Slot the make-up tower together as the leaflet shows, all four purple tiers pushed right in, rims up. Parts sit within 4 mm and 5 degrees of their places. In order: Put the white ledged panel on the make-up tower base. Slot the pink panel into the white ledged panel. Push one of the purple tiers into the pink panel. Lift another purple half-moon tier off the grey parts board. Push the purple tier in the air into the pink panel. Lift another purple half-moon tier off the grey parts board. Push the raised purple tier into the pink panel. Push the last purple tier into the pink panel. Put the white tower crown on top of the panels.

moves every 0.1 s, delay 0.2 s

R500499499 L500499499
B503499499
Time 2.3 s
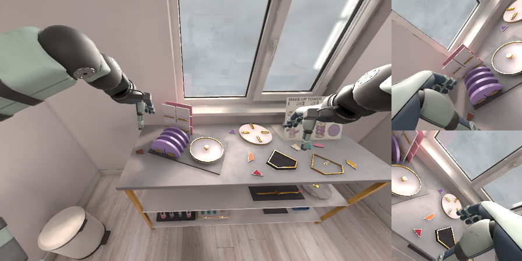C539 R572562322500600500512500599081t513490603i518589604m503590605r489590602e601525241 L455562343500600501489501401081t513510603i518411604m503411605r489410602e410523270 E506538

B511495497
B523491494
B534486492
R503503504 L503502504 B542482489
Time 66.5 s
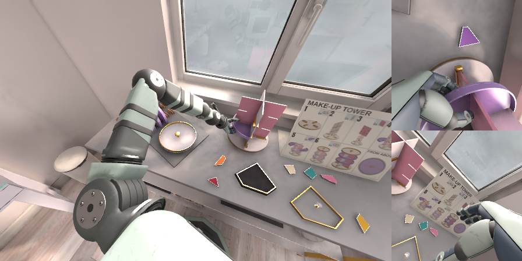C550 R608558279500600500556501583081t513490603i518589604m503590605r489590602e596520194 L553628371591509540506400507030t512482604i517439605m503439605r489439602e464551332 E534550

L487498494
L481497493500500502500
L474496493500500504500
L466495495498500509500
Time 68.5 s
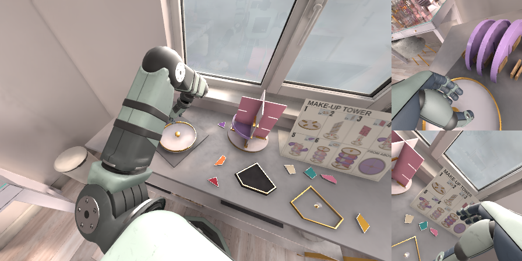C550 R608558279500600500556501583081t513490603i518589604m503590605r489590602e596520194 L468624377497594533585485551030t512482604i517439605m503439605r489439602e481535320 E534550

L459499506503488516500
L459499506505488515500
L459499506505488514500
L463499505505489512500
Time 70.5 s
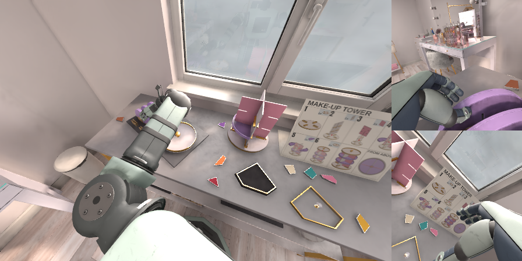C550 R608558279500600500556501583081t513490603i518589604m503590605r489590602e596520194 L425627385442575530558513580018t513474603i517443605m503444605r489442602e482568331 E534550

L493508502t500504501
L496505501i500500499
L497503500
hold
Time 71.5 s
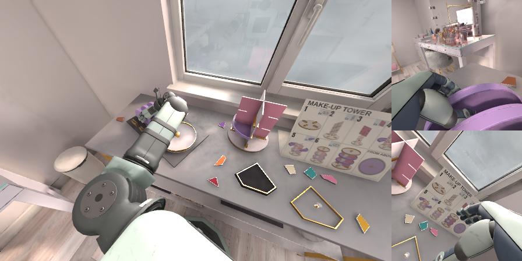C550 R608558279500600500556501583081t513490603i518589604m503590605r489590602e596520194 L421632387442576529558514580023t513478605i518442605m503442605r489442602e480574332 E534550

Lt502488497i499507497m500505499
Lt502490497i499506498
Lt502489497i499507498
Lt502488495i500507497
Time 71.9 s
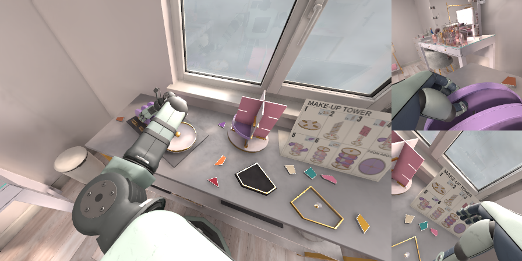C550 R608558279500600500556501583081t513490603i518589604m503590605r489590602e596520194 L421632387442576529558514580003t513464603i518450603m503448605r489447602e480574332 E534550

Lt502487494
Lt503485493m500501500
Lt503484492
Lt502484491m500502500
L499498498
L499496498
L499492498
L499485498
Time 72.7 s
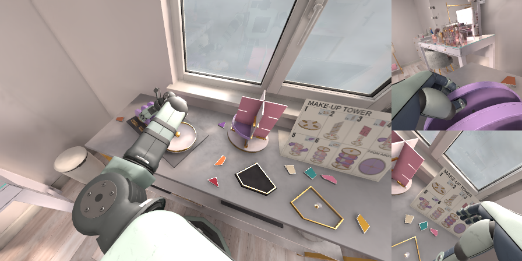C550 R608558279500600500556501583081t513490603i518589604m503590605r489590602e596520194 L421632387442576529558514580000t514461602i519449603m503449606r489448603e479574332 E534550

L500479497
L501474497
L501472498
L500474499t501496499m500502499r500500499
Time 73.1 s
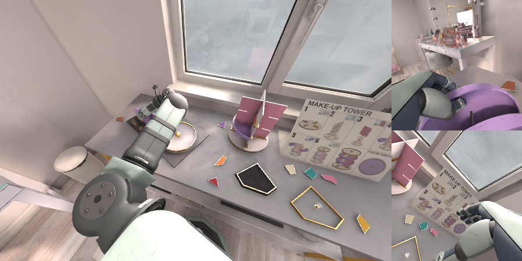C550 R608558279500600500556501583081t513490603i518589604m503590605r489590602e596520194 L421626387442576529558513580000t514460601i519448603m503449606r489447603e480570332 E534550

L500479499t502494499m501503498
L499485498
L500489498t502493498m501504498
Lt502489496m500505498
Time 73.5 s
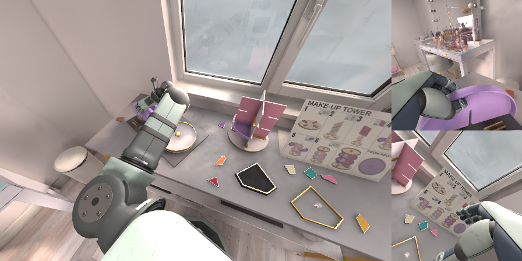C550 R608558279500600500556501583081t513490603i518589604m503590605r489590602e596520194 L421616387442576529558514580000t514462603i519450603m504449606r489447602e481564331 E534550

Lt502487494
L499499499
hold
Rt500502501i500498501m500498500r500498500 L499498498
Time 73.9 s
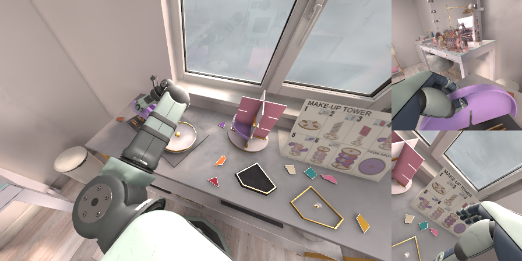C550 R608558279500600500556501583081t513490603i518589604m503590605r489590602e596520194 L421615387442576529558514580000t514461603i519449603m504449605r489447602e482562331 E534550

R496499503501501502500t500505501i500495501m500495500r500495500 L500493496
R492499509502502505500t500508501i500492501m500492500r500492500 L502486494
R486499518504504509500t500510500i500491500m500490500r500490500 L505478490501502500500
R480499526506505513500t500510500i500490500m500489500r500489500 L509472487502505499500
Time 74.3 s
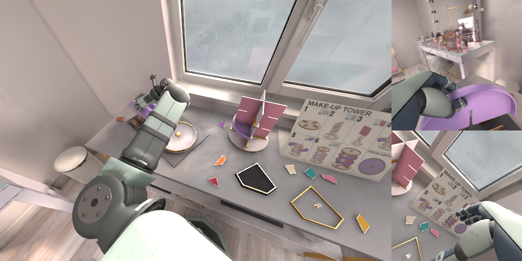C550 R607558280498600500557501582080t513493604i518585605m503586605r490586602e596520195 L421613386442576529558514580000t514461603i519449603m504449605r489447602e482561330 E534550

R475499534507506516500t500511500i500490500m500489500r500489500 L517468486503511498500
R472499538507507518500t500511500i500489500m500489500r500489500 L525468485504517496500
R470499540506507519500t500512500i500489500m500489500r500489500 L534472486506524494500
R469499541506506519500t500511500i500489500m500489500r500489500 L540478488507529493500e497442455
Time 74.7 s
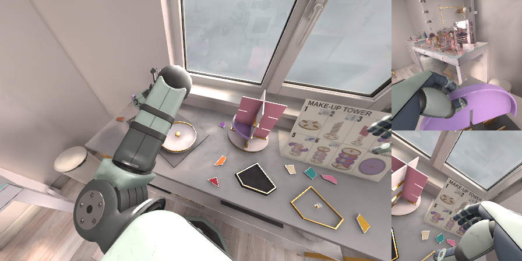C550 R597558293478597509563507578055t513506604i518573605m503573605r490573602e596519202 L427601382447576539567510573000t514461603i519449603m504449605r489447602e484545324 E534550

R469499541505505518500t500503500i500498500m500499500r500495500 L543481490506531492500
R469499542504505517500t501517497i500490498m500495499r500495500 L544482491505532491500
R469500542503504517500t500499500i500497500m500498500r500498500 L543482491504532491500
R469500542502503517500t500501500i500497500m500495500r500497500e494511539 L543483492504533491500
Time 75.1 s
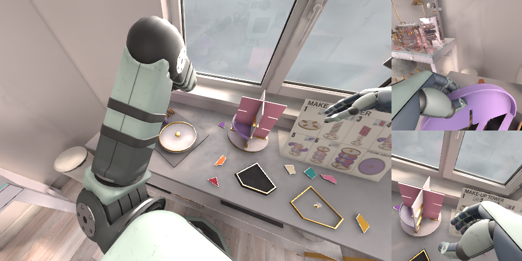C550 R584557312455587519566519573035t513516604i518563605m503564605r490562602e595520216 L445592379478575562592495539000t514461603i519449603m504449605r489447602e482520306 E534550

R470499540501503516500t500506499i500497500m500498500e491512540 L543482493502533491500
R472499537500502514500t502524492i500487496m500494498 L542483494501532492500
R477499531500501511500t500499500i500501500m500499500 L536485494500528493500
R482500524500501509500t499492502 L530488495499523494500
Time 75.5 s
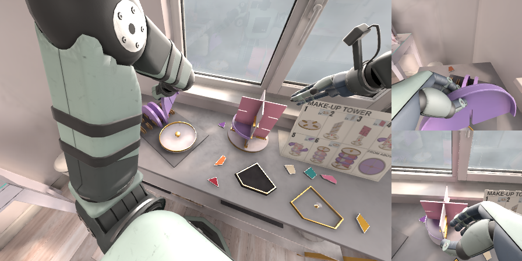C550 R570557330436574523563533570022t513524604i518557605m503560605r490559602e591523232 L466585376519572567598482491000t514461603i519449603m504449605r489447602e473507289 E534550

R484499520500500508500 L527489496499521495500e498495484
R482499523499500508500 L532488497498524494500e523498477
R480500528498500510500 L539484496498529494500e526500480
R479501530497499510500 L542483495497533494500e509500493
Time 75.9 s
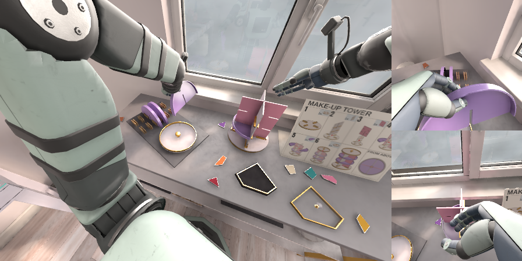C550 R562556341427565522558542569024t512521604i518558605m503559605r490559602e586526243 L480580374547570554587474458000t514461603i519449603m504449605r489447602e466503281 E534550

R480501528497499508500 L539484495496534494500e494500507
R483500521498500506500 L535487495494534495500e482501518
R489499513499500504500 L533488495494534497500
R495498505 L533489494493534498500
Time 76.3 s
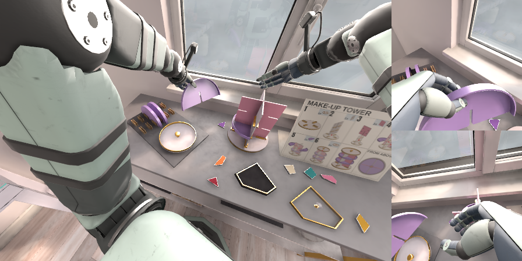C550 R553556353419556519552552568026t512521604i518559605m503559605r490559602e572531257 L498573372571567522556466425000t514461603i519449603m504449605r489447602e471502276 E534550

L533489494493534498500
L533490494493534499500
L533490494493534501500
L530491494494531502500
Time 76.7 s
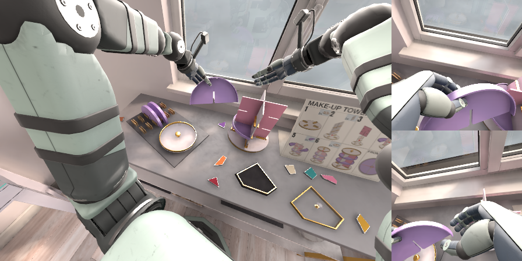C550 R551556356418554518550554568026t512521604i518559605m503559605r490559602e566534261 L513569368573565479513456411000t514461603i519449603m504449605r489447602e462504288 E534550

R500500498 L526492495495526502500
L520493495496520501500
L513494496497513501500
L507496497498507500500
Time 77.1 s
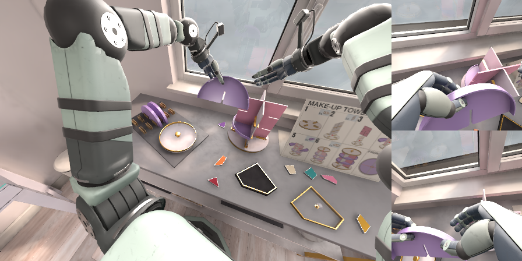C550 R551556356418554519550554567026t512521604i518559605m503559605r490559602e566534261 L523566366556564448480450416000t514461603i519449603m504449605r489447602e460513304 E534550

hold
hold
hold
R500500497500500501500
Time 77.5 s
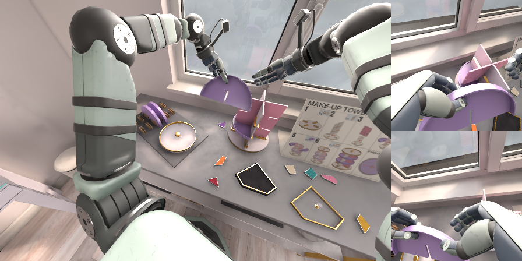C550 R551556356418554519550554568026t512521604i518559605m503559605r490559602e566533261 L526565365549563439470447421000t514461603i519449603m504449605r489447602e460518310 E534550

L500499497
L501500497
L501499497
hold
hold
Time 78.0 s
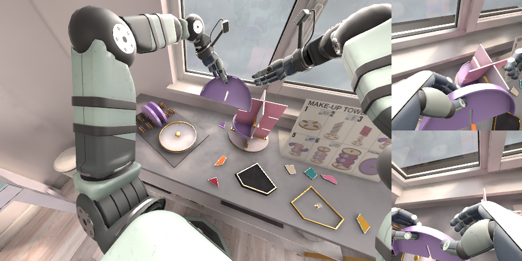C550 R551556356417553518550554567026t512521604i518559605m503559605r490559602e566534261 L526565365549563439470447421000t514461603i519449603m504449605r489447602e460518310 E534550

R499501497
R498503498 L501499498
R495506498500499501500
R492508499
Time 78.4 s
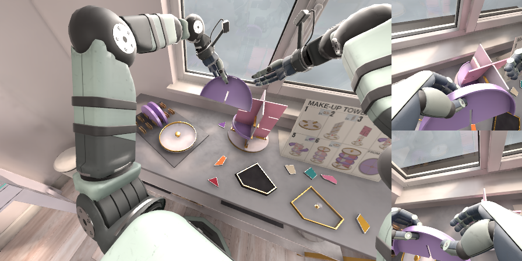C550 R550556356417553518550554567026t512521604i518559605m503559605r490559602e566534261 L526565365549563439470447421000t514461603i519449603m504449605r489447602e460518310 E534550

R490510499501499501500
R487511499
R484511500500499500500
R483511501500499500500
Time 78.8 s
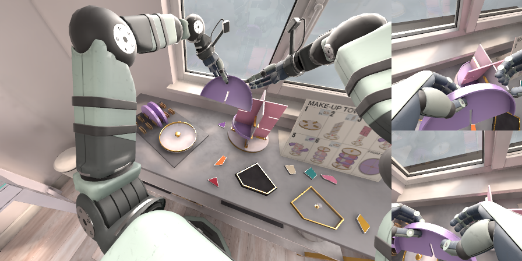C550 R547560356416552517548555568026t512521604i518559605m503559605r490559602e568535261 L527565365549563439470447421000t514461603i519449603m504449605r489447602e461518310 E534550

R484509501
R488507500
R493504499
R496502498
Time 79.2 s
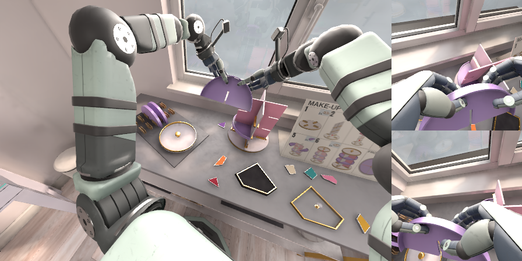C550 R540565358416552516548555569026t512521604i518559605m503559605r490559602e568536262 L527565365549563439470447421000t514461603i519449603m504449605r489447602e461518310 E534550

hold
hold
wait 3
R500499496
R500499495
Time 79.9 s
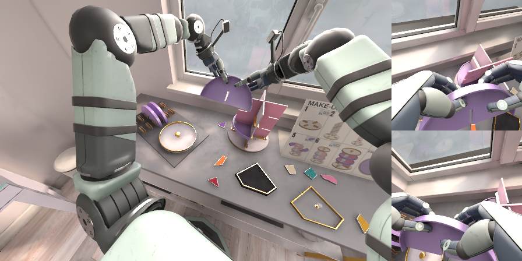C550 R538566358416552517548555569026t512521604i518559605m503559605r490559602e568537262 L527565364549563439470447421000t514461603i519449603m504449605r489447602e461518310 E534550

hold
hold
hold
Rt500506501i501497501m500496501r500496500
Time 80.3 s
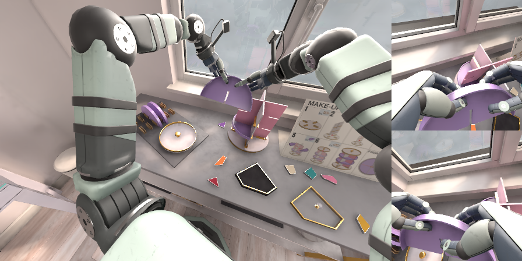C550 R538566357416552517548555569026t512521604i518559605m503559605r490559602e569537262 L527565365549563439470447421000t514461603i519449603m504449605r489447602e461518310 E534550

Rt500510499i501493498
Rt500511499r500496500
Rt501513497i500493498m500495499r500496500
Rt502511497i500493497m500495499 Lm500502500r500500501
Rt502511497 Lm499502499
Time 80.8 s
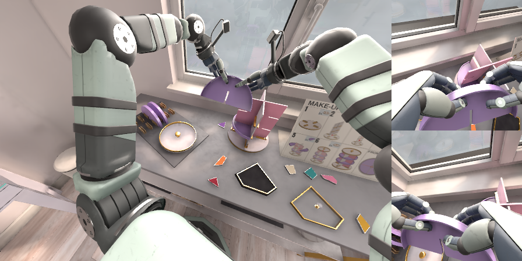C550 R538566357416552517548555569011t512530604i519553604m503555606r490555602e569537262 L527565364549563439470447421000t514461603i519449603m504449606r489447602e461518310 E534550

Ri499495498 Lm499504498r501502501
Rt502509498 Lt503488494m499505497r501503500
Rt502510497m500497500 Lm500507497r501504499
Rt502511496 Li499507497m501507497
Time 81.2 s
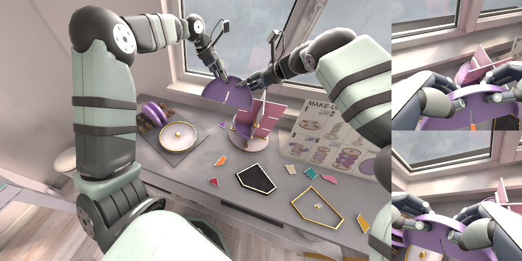C550 R538566357416552517548555569001t514538602i519551603m503551605r490552602e569537262 L527565364549563439470447421000t514461603i519449603m503448606r490447603e461518310 E534550

Rt503514494i500494498m500495499
Rt503515492m500494497
Lt502491496i499505498m501500500r499499500
Lt500497499i500502499m500500501r500499500
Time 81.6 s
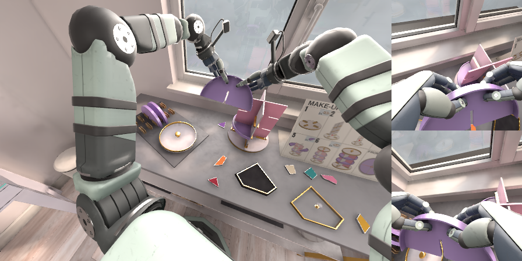C550 R538566357416552517548555569000t514541602i519553604m503552606r490552602e569537262 L527565364549563439470447421000t514461603i518449603m503450605r490449602e461518310 E534550

Lt500501500i500501500m499500500
Li501500500m499500499
Lt500501500r500499500
Lt500501500i500499500m500499500r500498500
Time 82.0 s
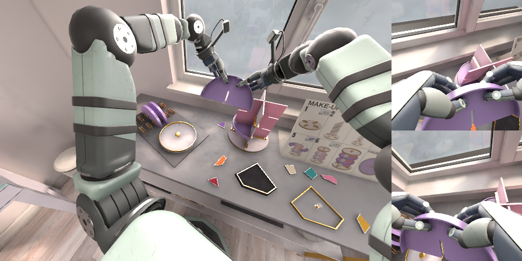C550 R538566357416552517548555569000t515541602i519553604m503552606r490552602e569537262 L527565365549563439470447421001t514462603i519448603m502449606r490448602e461518310 E534550

Lt500503500i500497500m500497500r500496500
Lt499512501i499491501m500493500r500494500
Lt499517501i499487501m500492499r500492500
Li499490501m501494500
Lt499509501i499495501r500497500
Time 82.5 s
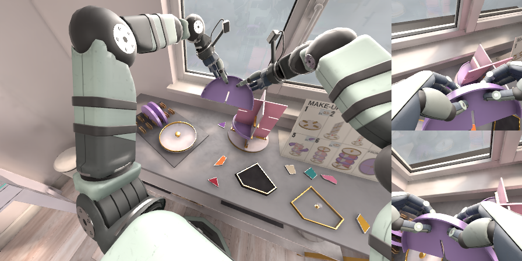C550 R538566357416552517548555569000t515541602i519554604m503551606r490552602e569537262 L527565365549563439470447421009t514466603i519444604m502445605r490444602e461518310 E534550

hold
Lt500502500i500501500
Lt500501500i500502500
Li500502500
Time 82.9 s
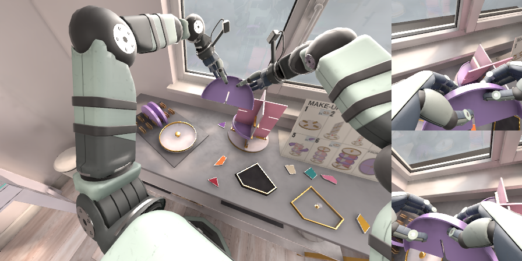C550 R538566357416552517548555569000t515541602i519554604m503551606r490552602e569537262 L527565365549563439470447421032t513481605i518434605m503439605r490439602e461518310 E534550

L500499497i500503500
L499499497i500503500
L498497499i500503500
L498496502
L496493505
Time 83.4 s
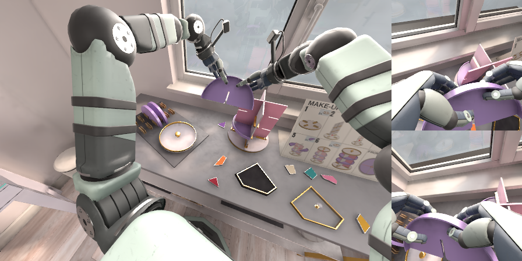C550 R538566357416552517548555569000t515541602i519554604m503551606r490552602e569537262 L526565364549563439470447421031t513482604i518437605m503439605r490439602e460517310 E534550

L493491509
L491487512
L490486513
L491487511
